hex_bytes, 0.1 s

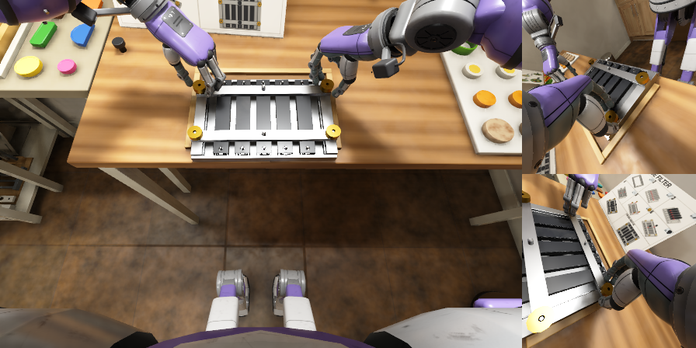R 136 384 347, 1 100 0, -66 1 75, 33, tips 15 23 125, 24 70 125, 7 71 125, -10 40 66. L -126 384 344, 0 100 0, -92 0 40, 33, tips 15 -23 124, 23 -70 125, 6 -71 125, -10 -40 65. Base. Head 0 69. Camera 434, 0 93 36, 100 0 0

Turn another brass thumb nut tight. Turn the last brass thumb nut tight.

7F68008037EF7F3693A858008008008008008008008008008008008007FE7FF7FC804802689A87800800800800800800800800800800800800800800800800800
